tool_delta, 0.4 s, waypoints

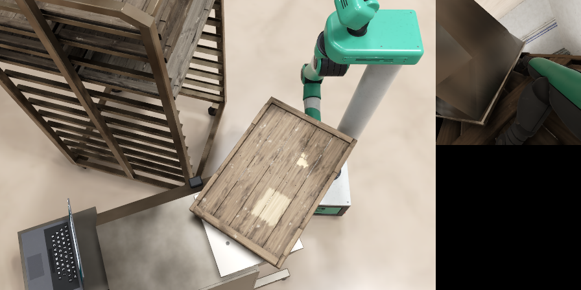R 205 1721 640, -87 -42 -25, 25 4 -97, 119, tips 20 -45 130, 30 160 130, 4 161 131. Camera 2758, -3 90 43, 100 4 0

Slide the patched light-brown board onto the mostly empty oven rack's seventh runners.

R532502486502501497499t494502500i500500500m497494503
